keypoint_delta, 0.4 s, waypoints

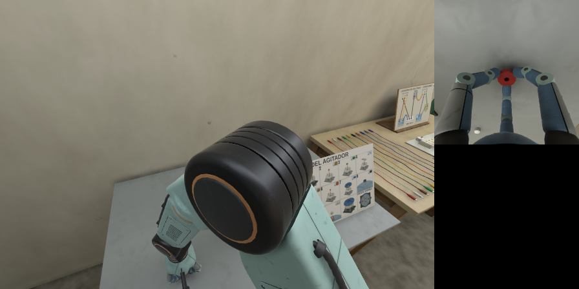R -113 693 200, 0 100 1, -99 -1 17, 27, tips 0 -22 146, 19 10 146, -18 11 147. Base. Camera 721, 0 61 79, 100 0 0

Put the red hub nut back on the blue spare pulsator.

R527417518484500502514500497t500514494i482490490m520489489
